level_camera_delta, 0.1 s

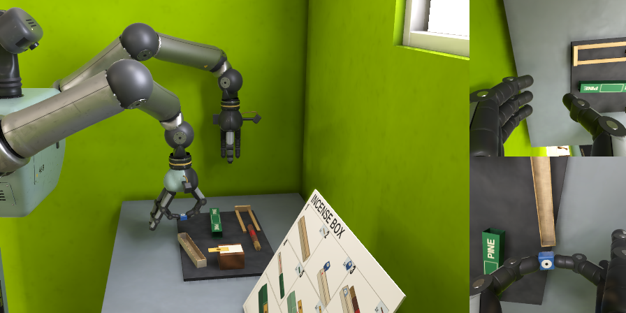R -141 564 1341, 1 100 -1, -93 1 -36, 15, tips 0 -18 129, 23 87 141, 0 14 131, -23 78 145. L -14 466 1619, 0 100 0, -1 0 -100, 39, tips 0 29 145, 23 -28 147, 0 -28 147, -23 -28 147. Base. Camera 637, 0 28 96, 100 0 0

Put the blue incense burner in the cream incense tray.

R497513501500498500485t500503498i500500500m500494497r500500500 L500500500500500500500t500500500i500500500m500500500r500500500 B500500500
